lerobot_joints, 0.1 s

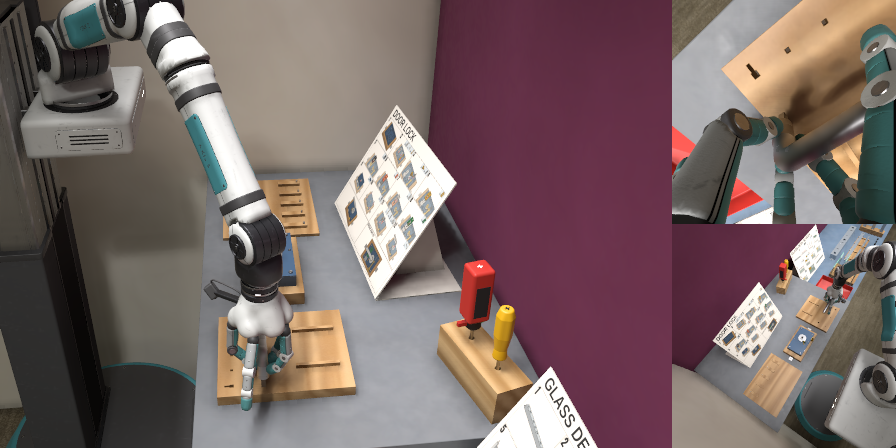R joints 57 59 84 0 37 -56, 387 -502 890, 0 0 -100, 100 -1 0, 14, tips 0 -15 146, 94 -31 143, 9 12 146, -9 13 146, -92 -30 144. Torso joints 826. Base. Camera 359 -1421 1713, 14 85 -51, 99 -15 2
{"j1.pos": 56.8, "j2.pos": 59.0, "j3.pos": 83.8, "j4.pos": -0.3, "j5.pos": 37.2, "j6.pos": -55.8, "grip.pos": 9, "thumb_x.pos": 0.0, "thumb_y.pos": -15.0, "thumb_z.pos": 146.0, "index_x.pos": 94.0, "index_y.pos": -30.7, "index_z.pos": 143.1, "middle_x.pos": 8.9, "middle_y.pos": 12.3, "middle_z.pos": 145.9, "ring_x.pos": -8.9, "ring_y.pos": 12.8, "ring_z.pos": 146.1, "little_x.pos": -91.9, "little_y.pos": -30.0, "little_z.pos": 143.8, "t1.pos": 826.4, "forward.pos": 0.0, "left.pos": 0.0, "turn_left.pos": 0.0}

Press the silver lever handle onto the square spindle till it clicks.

{"j1.pos": 56.6, "j2.pos": 54.6, "j3.pos": 86.2, "j4.pos": 0.0, "j5.pos": 39.3, "j6.pos": -55.8, "grip.pos": 0, "thumb_x.pos": 0.0, "thumb_y.pos": 10.6, "thumb_z.pos": 127.9, "index_x.pos": 93.1, "index_y.pos": -30.2, "index_z.pos": 143.6, "middle_x.pos": -4.8, "middle_y.pos": -6.4, "middle_z.pos": 131.3, "ring_x.pos": 4.4, "ring_y.pos": -7.0, "ring_z.pos": 131.4, "little_x.pos": -90.0, "little_y.pos": -29.5, "little_z.pos": 145.0, "t1.pos": 826.5, "forward.pos": -0.1, "left.pos": 0.0, "turn_left.pos": 0.0}
